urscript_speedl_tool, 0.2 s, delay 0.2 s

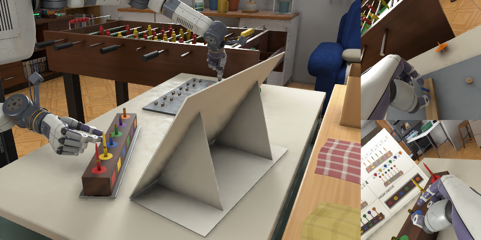R -206 368 759, 94 28 18, 19 0 -98, 8, tips 15 31 124, 15 63 125, 7 44 75, -10 41 66, -22 39 59. L 166 404 1395, -1 100 0, -22 0 -98, 10, tips 15 -29 124, 15 -65 125, 7 -43 74, -10 -40 66, -21 -39 60. Base. Camera 448, 0 40 92, 100 0 0

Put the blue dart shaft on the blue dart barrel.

speedl(in_tool([0.000, 0.000, 0.000, 0.00, 0.00, 0.00]), a=5) # right
rq_move(235) # right
set_thumb([0.000, 0.000, 0.000]) # right
set_index([0.000, 0.000, 0.000]) # right
set_middle([0.000, 0.000, 0.000]) # right
set_ring([0.000, 0.000, 0.000]) # right
set_little([0.000, 0.000, 0.000]) # right
speedl(in_tool([0.003, 0.002, 0.005, 0.00, 0.00, 0.00]), a=5) # left
rq_move(227) # left
set_thumb([0.000, 0.000, 0.000]) # left
set_index([0.000, 0.000, 0.000]) # left
set_middle([0.000, 0.000, 0.000]) # left
set_ring([0.000, 0.000, 0.000]) # left
set_little([0.000, 0.000, 0.000]) # left
set_base([0.000, 0.000, 0.00])
